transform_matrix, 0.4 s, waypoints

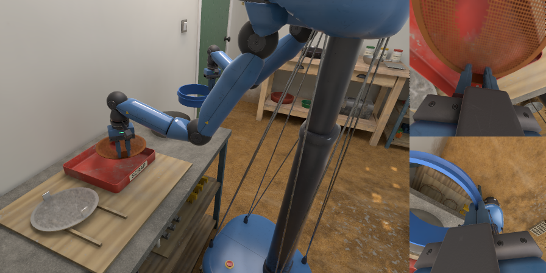R 602 -369 157, 0 -1 -100, -52 -86 0, 5. L 514 390 99, -1 0 -100, -53 -85 1, 25. Base. Camera -243 945 703, 48 -72 -50, -81 -58 6
right matrix: 0.856 -0.517 0.001 0.602 -0.517 -0.856 -0.005 -0.369 0.004 0.004 -1.000 0.157; gripper: 0.005
left matrix: 0.846 -0.534 -0.006 0.514 -0.534 -0.846 -0.003 0.390 -0.003 0.005 -1.000 0.099; gripper: 0.025
base: 0.000 0.000 0.000

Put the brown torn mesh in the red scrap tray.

right matrix: 0.856 -0.517 0.004 0.601 -0.517 -0.856 -0.001 -0.368 0.004 -0.001 -1.000 0.158; gripper: 0.000
left matrix: 0.905 -0.426 0.001 0.497 -0.426 -0.905 -0.005 0.444 0.003 0.004 -1.000 0.097; gripper: 0.000
